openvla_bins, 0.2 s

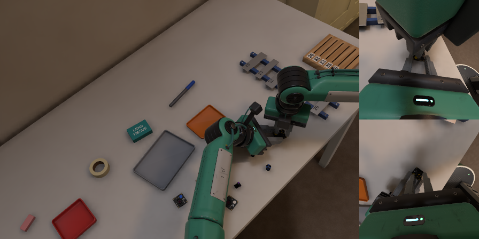R 303 32 941, 14 55 82, 92 24 -32, 20. L 285 47 957, 84 4 54, 33 75 -57, 31. Camera 870, -13 -55 -82

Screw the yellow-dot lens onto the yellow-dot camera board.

128 128 129 115 80 58 41 128 128 128 128 128 128 53
